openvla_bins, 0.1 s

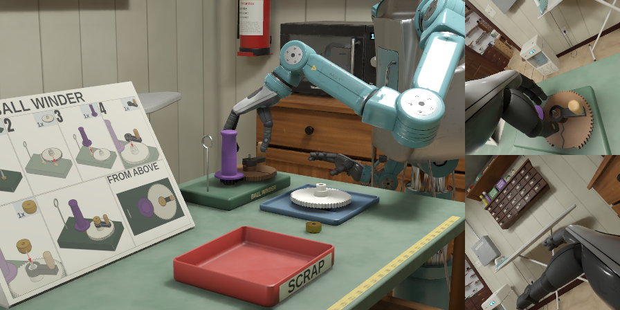R 292 31 2248, -87 6 -50, -46 -47 75, 96, tips 15 -12 123, 21 106 124, 4 106 125. L 38 -20 1543, 0 98 22, 100 2 -9, 46, tips 15 -16 125, 21 -77 126, 4 -77 125. Base. Camera 1270, 0 -98 -22

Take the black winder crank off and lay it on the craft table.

128 128 128 128 128 128 255 128 128 128 128 128 128 128 128 128 128 134 130 129 128 128 123 128 128 128 128 128 128 128 128 128 128 128 128
